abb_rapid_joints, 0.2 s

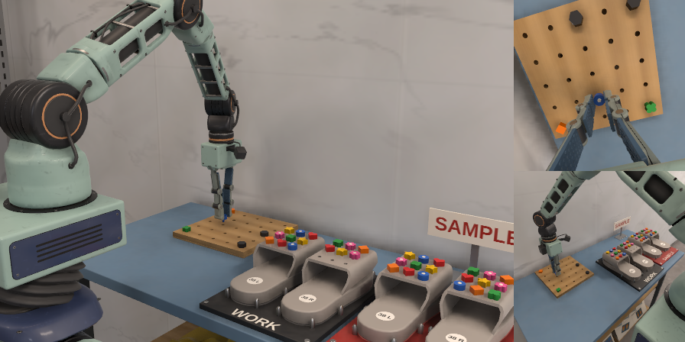R joints -1 55 16 84 -20 44 114, 587 109 58, -1 -1 -100, -100 -1 1, 18. Torso joints 417. Base. Camera -497 -849 536, 76 60 -25, 61 -79 -1
MoveAbsJ [-0.6,55.2,16.2,84.2,-19.9,43.9,113.9], vmax, fine, tool0;
g_MoveTo 18.4;
Set_torso [417.3];
Set_base [0.0,0.0,0.0];

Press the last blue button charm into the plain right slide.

MoveAbsJ [2.7,50.6,16.6,88.8,-19.1,44.0,111.3], vmax, fine, tool0;
g_MoveTo 8.7;
Set_base [0.1,0.0,0.0];
